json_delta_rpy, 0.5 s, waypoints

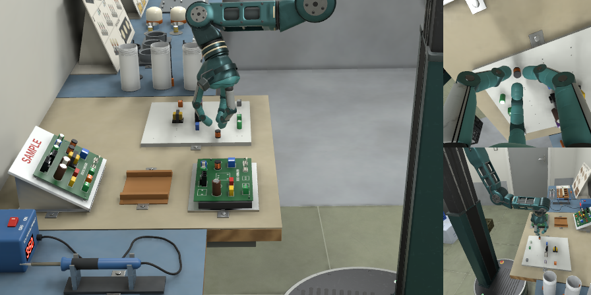R 401 70 51, 6 2 -100, 75 -66 3, 20, tips 0 -18 153, 16 9 152, -16 9 153. Base. Camera 115 1656 749, 15 -89 -43, -99 -16 -2

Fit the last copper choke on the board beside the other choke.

{"arm": {"position": {"x": 0.3, "y": -11.3, "z": -6.9}, "rotation": {"roll": -1.0, "pitch": 3.5, "yaw": -0.2}, "grip": 0.13, "thumb": {"thumb_x": 0.0, "thumb_y": 0.2, "thumb_z": 0.0}, "index": {"index_x": -0.7, "index_y": -0.1, "index_z": 0.0}, "middle": {"middle_x": 0.2, "middle_y": 0.3, "middle_z": 0.1}}}
